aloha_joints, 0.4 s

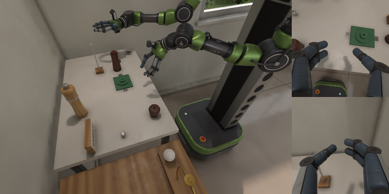R joints 32 20 69 89 -72 0, 731 -419 232, 100 0 -4, 0 -100 0, 16, tips 0 -17 145, 12 16 146, -12 16 146. L joints -34 1 104 16 -52 107, 550 -56 136, 66 3 -75, 4 -100 0, 55, tips 0 37 145, 12 -36 147, -12 -36 147. Torso joints 669. Base. Camera 724 511 564, -20 -66 -73, -95 32 -3
[-0.589, 0.009, 1.815, 0.279, -0.904, 1.866, 0.44, 0.000, 0.037, 0.145, 0.012, -0.036, 0.147, -0.012, -0.036, 0.147, 0.561, 0.341, 1.200, 1.551, -1.255, -0.001, 0.13, 0.000, -0.017, 0.145, 0.012, 0.016, 0.146, -0.012, 0.016, 0.146, 0.669, 0.000, 0.000, 0.000]

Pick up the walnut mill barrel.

[-0.693, 0.254, 1.460, 0.465, -0.762, 1.554, 0.44, 0.000, 0.037, 0.145, 0.012, -0.036, 0.147, -0.012, -0.036, 0.147, 0.561, 0.341, 1.200, 1.551, -1.257, -0.001, 0.13, 0.000, -0.017, 0.145, 0.012, 0.017, 0.146, -0.012, 0.017, 0.146, 0.669, 0.000, 0.000, 0.000]
